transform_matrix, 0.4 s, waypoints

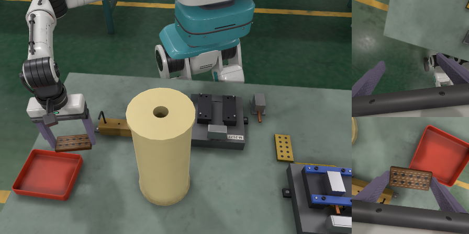R 388 -588 102, -1 1 -100, -24 -97 -1, 100. L 398 362 294, 0 0 -100, 0 -100 0, 128. Base. Camera 952 -484 790, -61 22 -76, 34 94 0
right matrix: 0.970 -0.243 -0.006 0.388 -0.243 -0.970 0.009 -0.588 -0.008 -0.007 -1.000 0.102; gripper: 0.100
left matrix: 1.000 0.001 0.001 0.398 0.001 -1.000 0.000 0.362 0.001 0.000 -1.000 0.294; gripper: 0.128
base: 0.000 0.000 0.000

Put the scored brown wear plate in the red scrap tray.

right matrix: 0.885 -0.466 -0.002 0.397 -0.466 -0.885 0.000 -0.674 -0.002 0.001 -1.000 0.074; gripper: 0.090
left matrix: 1.000 0.002 0.000 0.398 0.002 -1.000 0.000 0.362 0.000 0.000 -1.000 0.293
